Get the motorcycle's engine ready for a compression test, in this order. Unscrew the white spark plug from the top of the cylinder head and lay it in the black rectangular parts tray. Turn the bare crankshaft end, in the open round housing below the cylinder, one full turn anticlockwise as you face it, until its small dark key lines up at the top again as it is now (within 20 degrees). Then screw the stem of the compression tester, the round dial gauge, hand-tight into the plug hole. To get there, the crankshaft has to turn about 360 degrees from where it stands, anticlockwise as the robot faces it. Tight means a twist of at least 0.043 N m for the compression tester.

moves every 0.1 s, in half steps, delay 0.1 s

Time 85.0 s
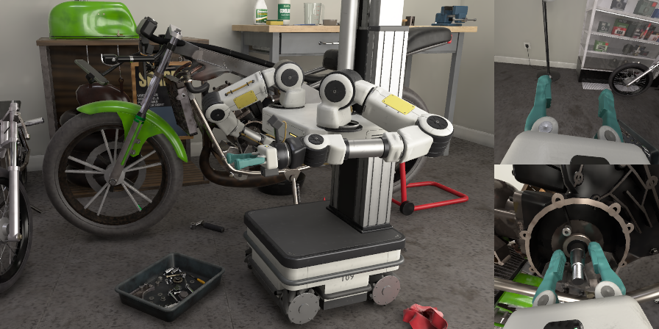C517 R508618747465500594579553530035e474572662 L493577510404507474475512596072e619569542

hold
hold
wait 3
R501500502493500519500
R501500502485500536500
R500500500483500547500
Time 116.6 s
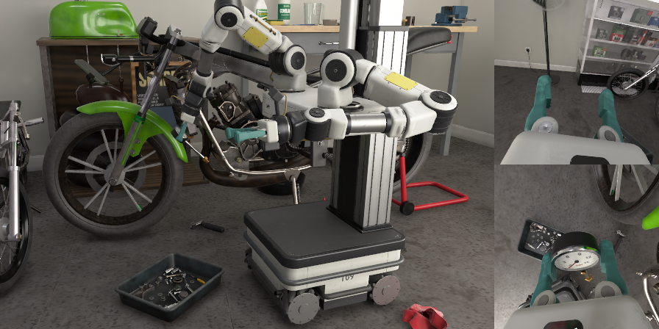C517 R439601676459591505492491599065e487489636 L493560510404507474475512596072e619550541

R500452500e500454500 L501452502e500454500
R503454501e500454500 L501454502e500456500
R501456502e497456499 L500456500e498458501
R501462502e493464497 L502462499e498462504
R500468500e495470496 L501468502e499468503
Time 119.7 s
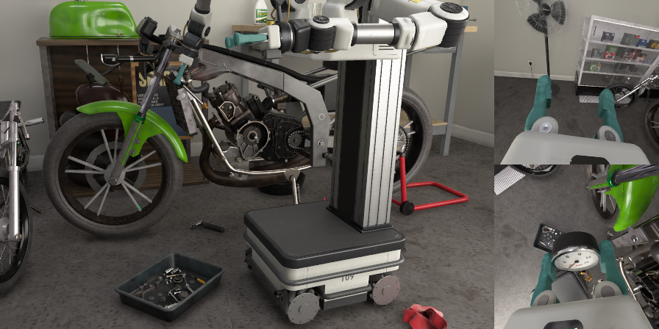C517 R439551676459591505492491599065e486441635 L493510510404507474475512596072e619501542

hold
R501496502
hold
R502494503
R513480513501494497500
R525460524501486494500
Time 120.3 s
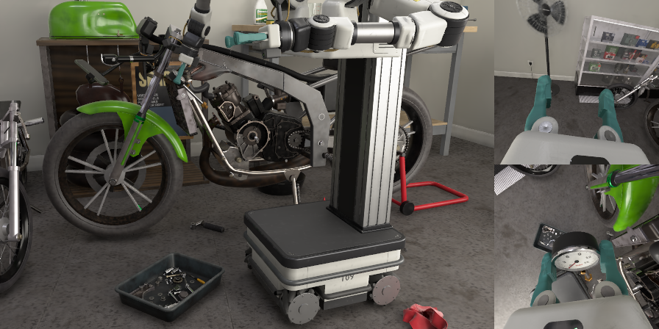C517 R439551677459591505492491599065e486441635 L492510510404507474475512596072e618501542

R541436540502476492500
R552420550503472491500
R559412557504468488500
R560412559504468488500
R559412564503470486500
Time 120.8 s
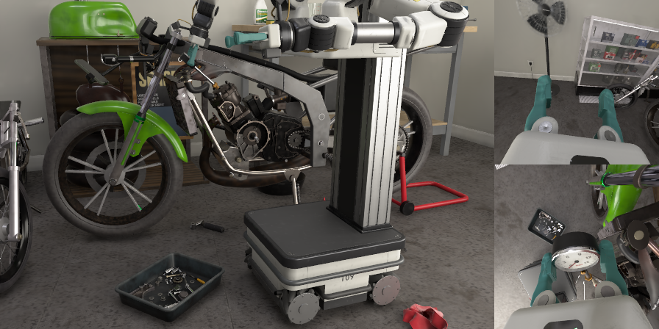C517 R450534687466594500470489595065e494428643 L493510510404507474475512596072e618501542

R555414569503476486500e544466519
R553418580502486484500
R547424586502494484500
R542432594499502484500
R538438599497508485500
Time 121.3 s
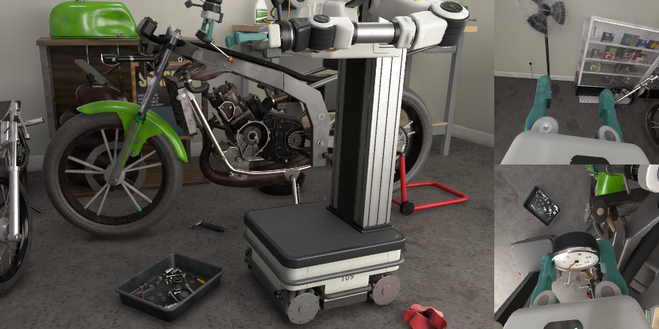C517 R463515705476597497457492590065e504419649 L493510510404507474475512596072e618501542

R534442607497514488500
R527446611496518493500
R517458613493516507500
R508470614488514522500
R497486602488510537500
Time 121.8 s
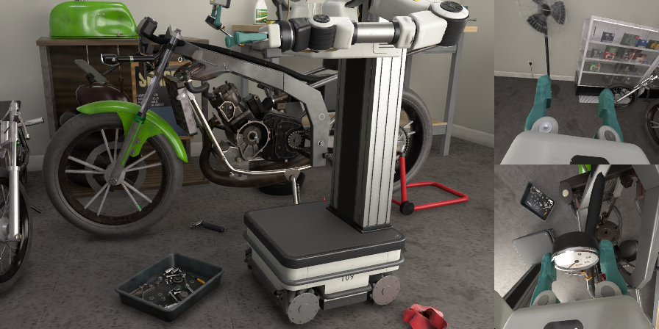C517 R469503730479598494467499594065e497421660 L493510510404507474475512596072e619501542

R489498586489506545500
R477514570488502548500
R463526560488500544500
R451544542490498533500
R442554521491494520500
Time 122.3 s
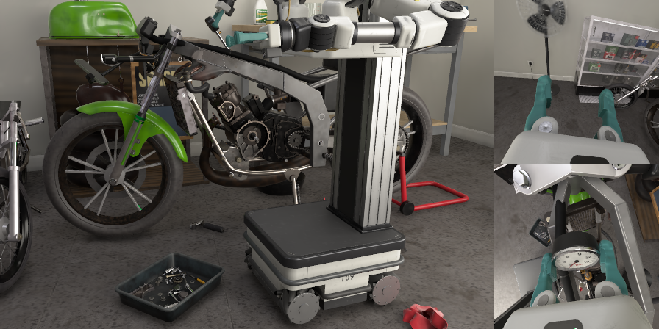C517 R464506749448584485470499595065e495427684 L493510510404507474475512596072e619501542

R437562503494492509500
R435562492494490502500
R440562489496492501500
R450560490496492501500
R471554495497494499500
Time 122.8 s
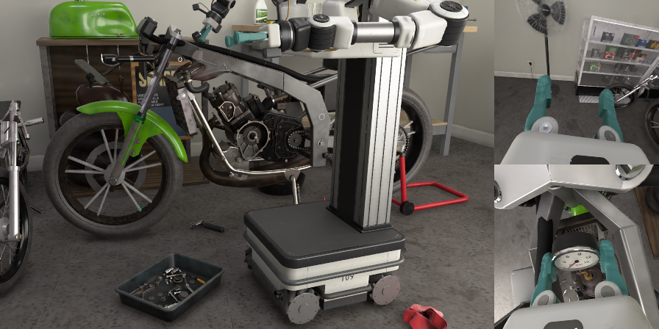C517 R449522750445580475463503593065e487442695 L493510510404507474475512596072e618501542

R492546498
R509538503
R517532503
R512520504
hold
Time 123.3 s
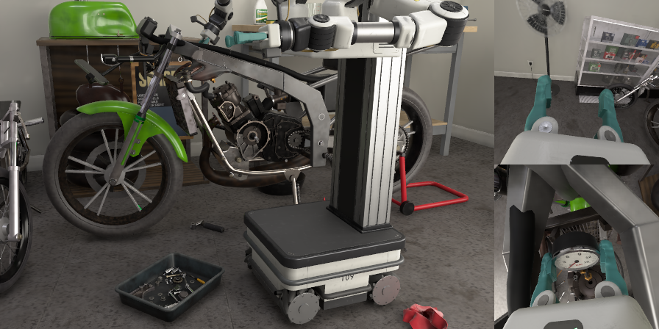C517 R449532751445580474462504592065e486447698 L493510510404507474475512596072e618501542

R502498499
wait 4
R502496499
hold
hold
R508500502
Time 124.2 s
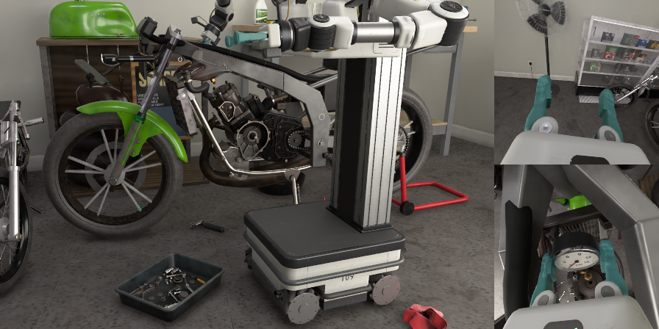C517 R449532751445580474462504592065e485448698 L493510510404507474475512596072e618501542

R516504506
R519508507
R515510505
R510512501
R510510501
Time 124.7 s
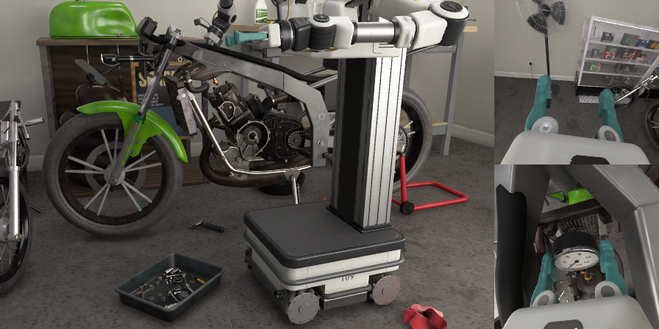C517 R452534752445580474462503592065e486449700 L493510510404507474475512596072e618501542

R507506500
hold
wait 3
R503498501
R503500501
R503502501
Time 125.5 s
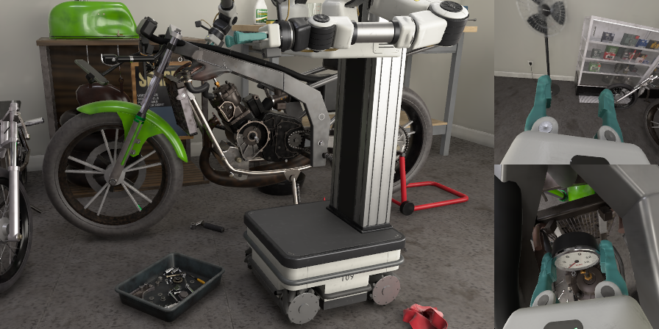C517 R453536752445580474462503592065e486450701 L493510510404507474475512596072e618501542

hold
R503500501
R503500501
R504502499
hold
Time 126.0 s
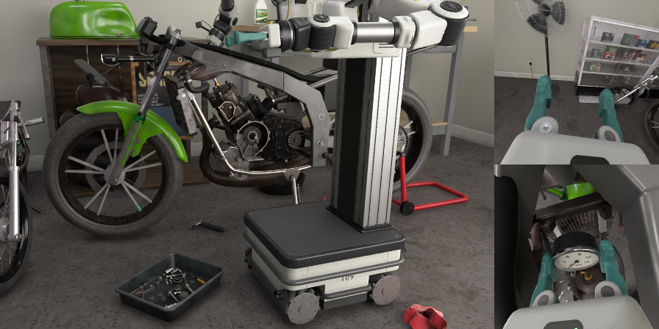C517 R454537752445580474462504592065e486451701 L493510510404507474475512596072e618501542

R504500499
R503500501
R503502501
hold
R503500501
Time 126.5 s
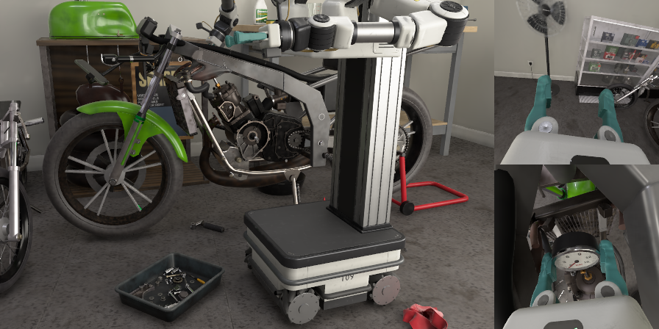C517 R454538753445580474462504592065e486451701 L493510510404507474475512596072e618501542

R504502499
R502498499
hold
hold
hold
hold
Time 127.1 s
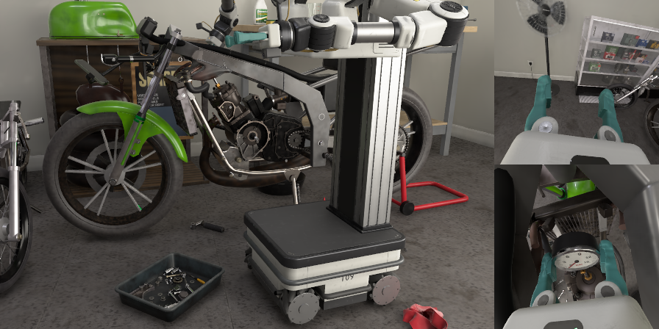C517 R454538752445580474462503592065e486451701 L493510510404507474475512596072e618501542

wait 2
R500498500503504501500
R500498500507510503500
R503498501509516503500
R503496501509518503500
R503496501509518503500
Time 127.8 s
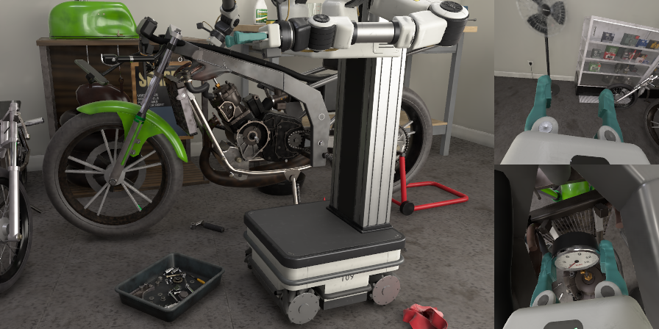C517 R454538753442580484470498595065e486448699 L493510510404507474475512596072e618501542

R500498500507516503500
R500496500504510502500
hold
R499494498
R499494498
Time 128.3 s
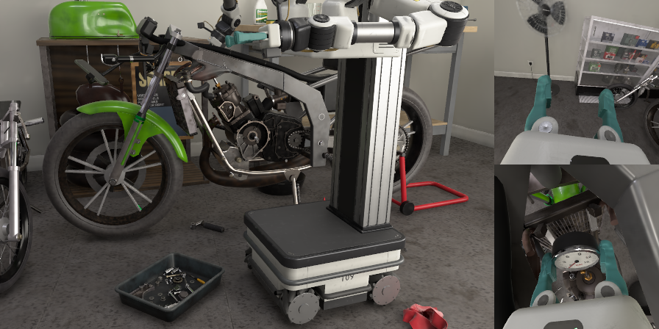C517 R454537753440579491477494597065e486446697 L493510510404507474475512596072e618501542

R499492498
hold
hold
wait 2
R502498499497494499500
R501496497493488497500
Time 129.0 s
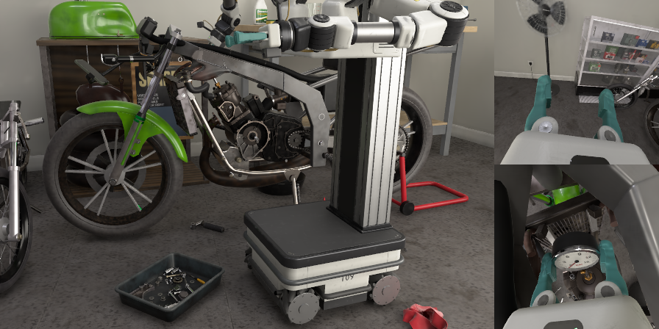C517 R454537753440579490477494597065e486446697 L493510510404507474475512596072e618501542

R501496497490480495500
R502498499488476496500
R504500499487474494500
R503500498488478496500
R503498498491486497500
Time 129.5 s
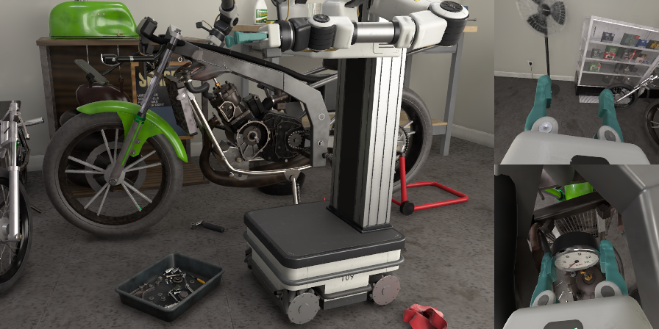C517 R454537752445580475462503592065e486450701 L493510510404507474475512596072e618501542

hold
hold
hold
R501498502501500502500
R503500501
hold
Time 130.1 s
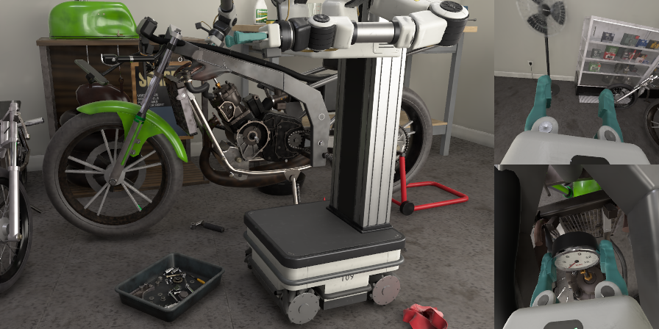C517 R454537752448579468456507590065e486453703 L493510510404507474475512596072e618501542

R504502499
hold
R504502499
R503502501502502499500
R503502501504508499500
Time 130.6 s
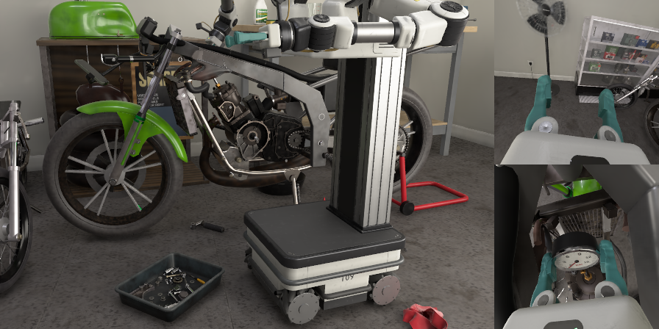C517 R454538752448579468456507590065e486453703 L493510510404507474475512596072e619501542

R504502502507514503500
R504502502510518505500
R503500501512522504500
R503502501512522504500
R504500502511522502500
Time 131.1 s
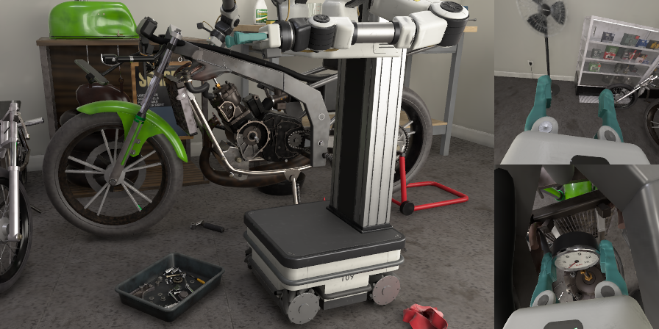C517 R454538752443579480466500594065e486449700 L493510510404507474475512596072e618501542

R506500501511520502500
R504502499507516500500
R504502499503510501500
hold
hold
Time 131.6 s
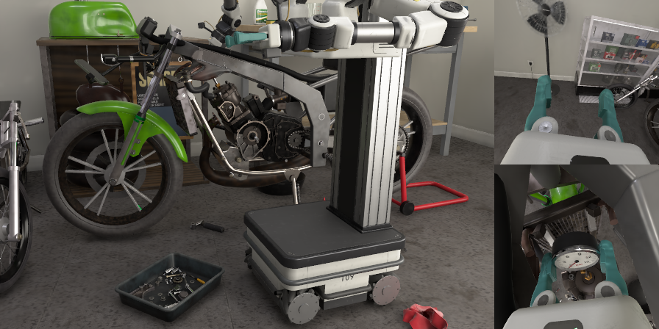C517 R454538752439579494479491597065e486445696 L493510510404507474475512596072e618501542

hold
R502498499500500500500
R502498499499500498500
R502496499
R500494500497502499500
R499494498
R499494498
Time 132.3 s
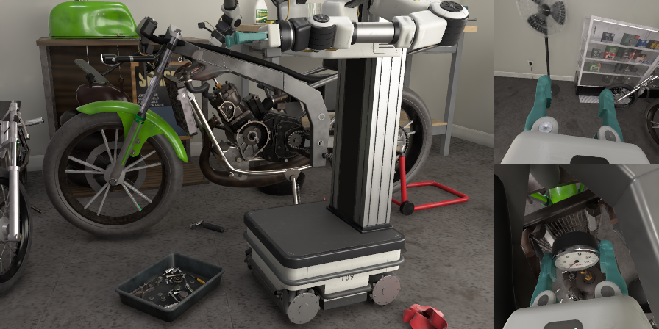C517 R454537752439579494480492598065e486445696 L493510510404507474475512596072e618501542

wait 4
R502498499
R503500501
R503502501
R503502501
R504500499
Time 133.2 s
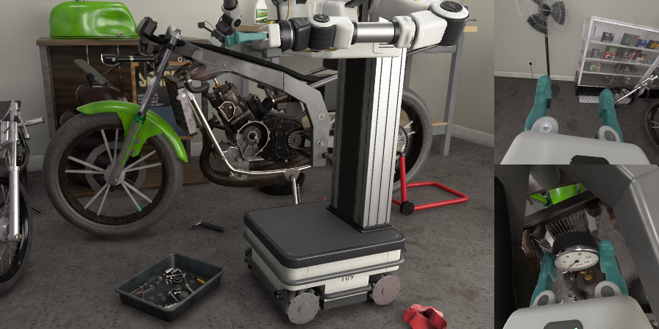C517 R454537752439579494480492598065e486445696 L493510510404507474475512596072e618501542

R504500499
hold
R503502501
hold
R504502499
hold
R503502501
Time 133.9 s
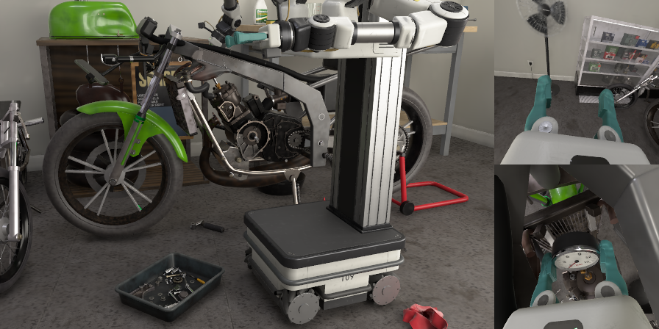C517 R454537752439579494480492598065e486445696 L493510510404507474475512596072e618501542

R501502502
R502500503
hold
R506500501
R506500498
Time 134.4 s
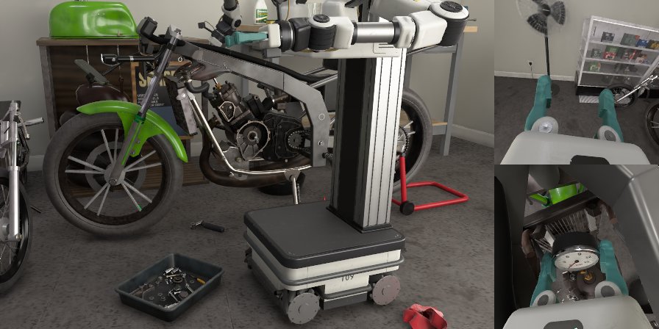C517 R454537753439579494480492598065e486445697 L493510510404507474475512596072e618501542

hold
R504500499
R503500498
R501502497
R499504496
hold
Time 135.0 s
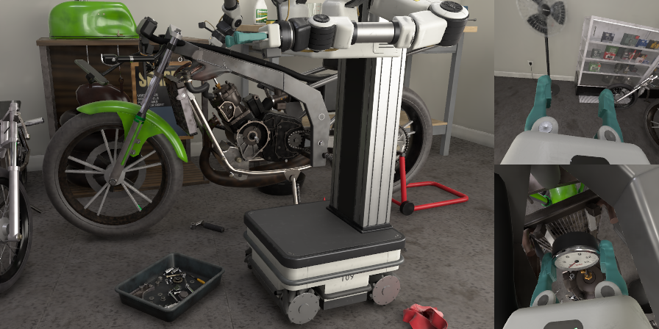C517 R455537752439579494480491598065e486445696 L493510510404507474475512596072e618501542

R500502500
R500502500
R498504501
R500502500
R502500503
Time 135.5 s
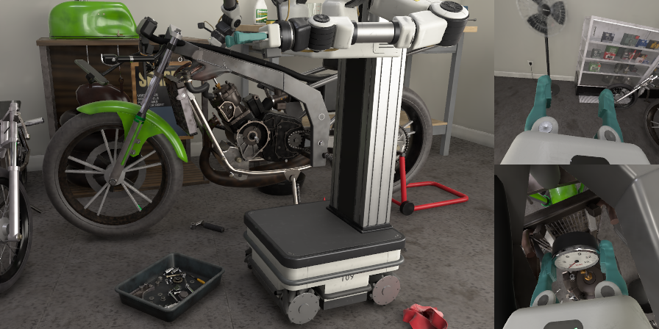C517 R454538752439579494480492598065e486445696 L493510510404507474475512596072e618501542

R503498501
R504498499
R504500499
R506500501
R506502501
hold
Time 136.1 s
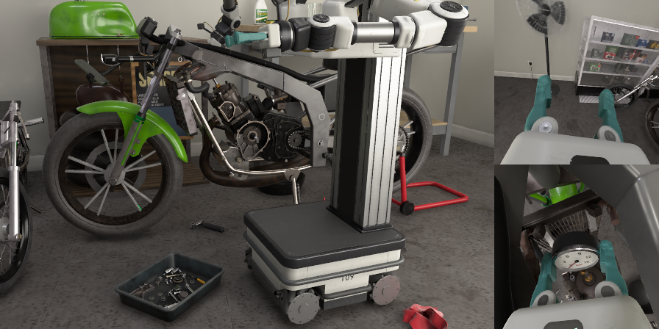C517 R454538752439579494480492598065e485446696 L493510510404507474475512596072e618501542

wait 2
R503500501
R504500502
R507498503
R509496506
R510496508
R513494508
R514492510
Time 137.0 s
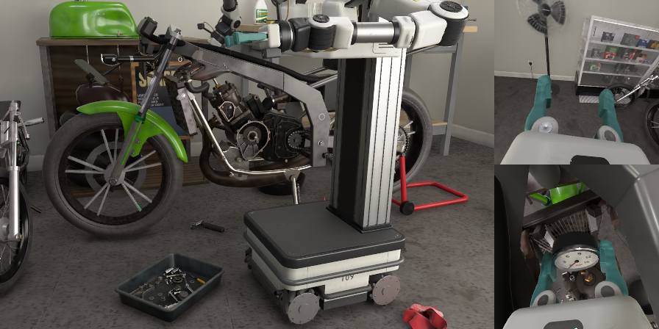C517 R454538752439579494479492598065e486446697 L492510510404507474475512596072e619501542

hold
R512496507500500500500
R509498503
R507498503499500498500
R504500499499498498500
R504500499
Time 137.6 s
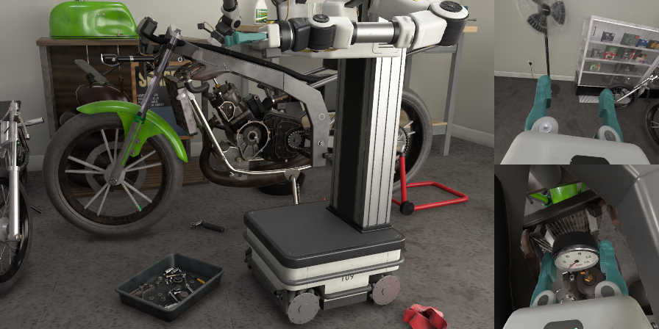C517 R454538752439579493479493597065e486446697 L492510510404507474475512596072e619501542

R503502498
R503502498
R501502497
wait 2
R502502499
hold
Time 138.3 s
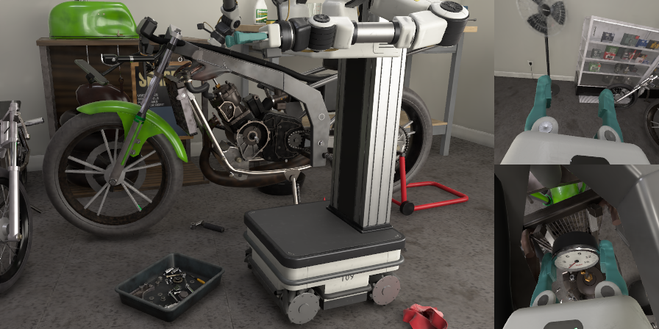C517 R454538752439579492478493597065e485446697 L493510510404507474475512596072e618501542

R502500496
R504500495
hold
R505500492
R506500491
hold
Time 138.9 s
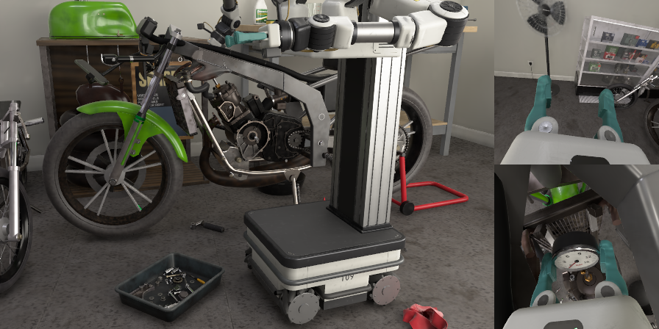C517 R454538752439579493478492597065e486445696 L492510510404507474475512596072e618501542

hold
R504500495499500498500
R501498497500502500500
R500496500
R498494501500502500500
R499496503500502500500
R499498503
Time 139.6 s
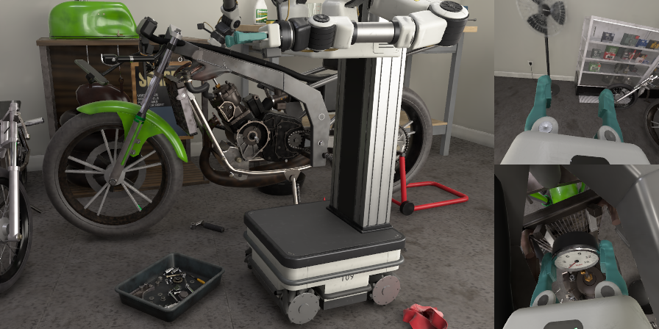C517 R454538752439579494479492598065e485446696 L493510510404507474475512596072e619501542

R503500501
R504502499
R504504499
hold
hold
hold
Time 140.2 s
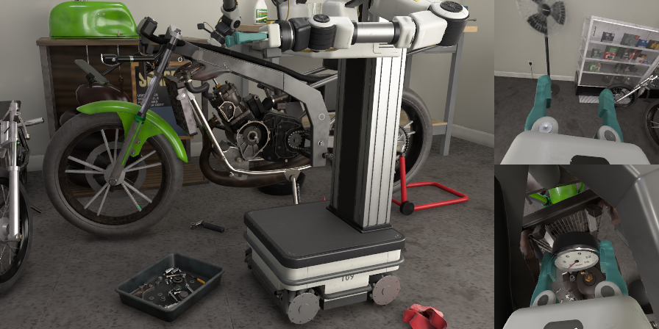C517 R454538752439579494480492598065e485446696 L493510510404507474475512596072e618501542

hold
R506502501
R503502501
hold
R503502498
R502502496
R501504497
R498504497
R498506494
R497506495
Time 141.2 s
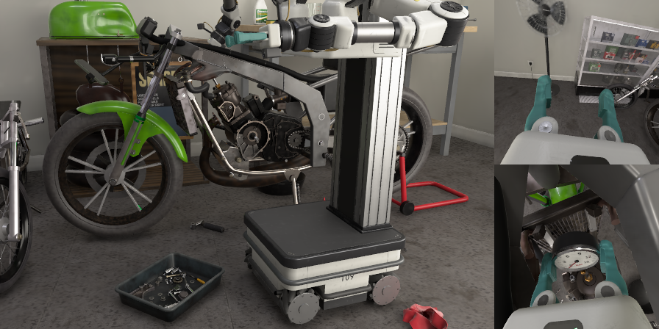C517 R454538752439579494480491598065e485446696 L493510510404507474475512596072e618501542

R494508494
R492508495
R493508497500500500500
R497506499
R499504498
R498500501
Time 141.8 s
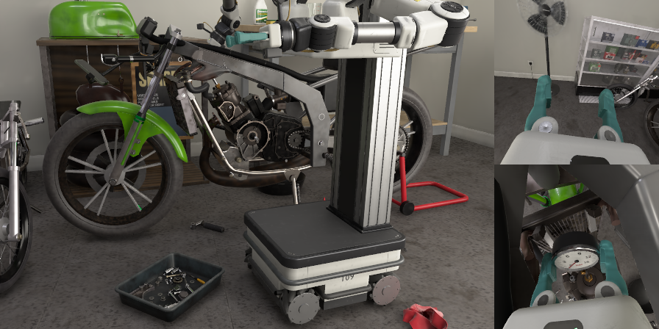C517 R453539752439579495481491598065e485446696 L493510510404507474475512596072e619501542

hold
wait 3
R500500500
hold
R500500500503506501500
R500502500507510503500
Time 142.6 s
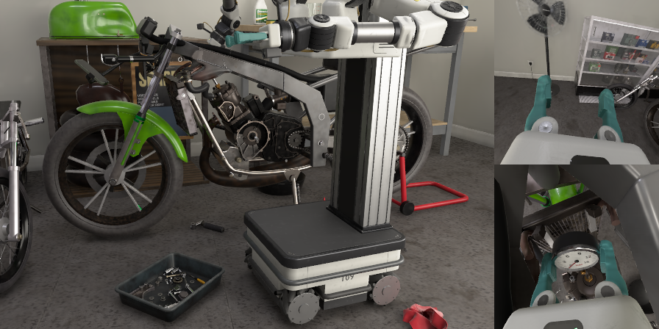C517 R453539752439579495480491598065e485446696 L493510510404507474475512596072e618501542

R500502500508514502500
R500502500507512503500
R500500500
hold
R499498498
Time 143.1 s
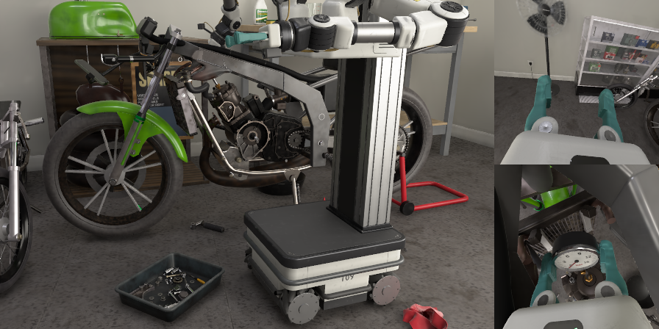C517 R453539752437578504489486598065e485444694 L493510510404507474475512596072e618501542

R497496499
hold
R497494499
R496494498
R496492498
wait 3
R497496499500502500510
R499498498
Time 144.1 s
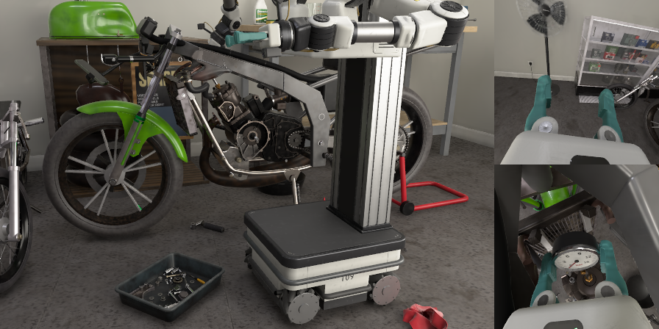C517 R453539752437578504489486598065e485443694 L493510510404507474475512596072e619501542

R500500500
R502496499500498500500
R516480502493490497500
R531460504490482495500
R543442510485478495500
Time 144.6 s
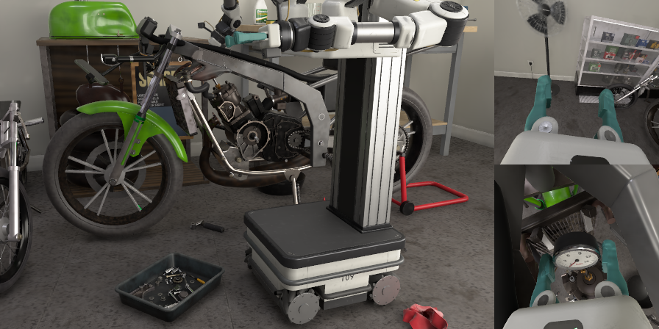C517 R455536752438578500486488598072e486443694 L493510510404507474475512596072e618501542

R546438513482480495495
R537454512473506491500
R522474512462536486489
R510490508459558484500
R507494507457564482483
